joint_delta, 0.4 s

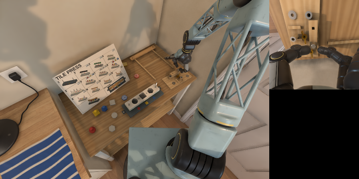R joints 20 39 12 109 -14 32 -29, 679 -116 869, 1 0 -100, 87 50 1, 16, tips 0 -21 158, 30 125 157, 0 19 161, -30 124 157. Torso joints 510. Base. Head 1 59. Camera 8 205 1646, 52 1 -85, 2 -100 0

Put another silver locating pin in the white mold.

R498510497499497491501499t500500500i500500500m500500500r500500500
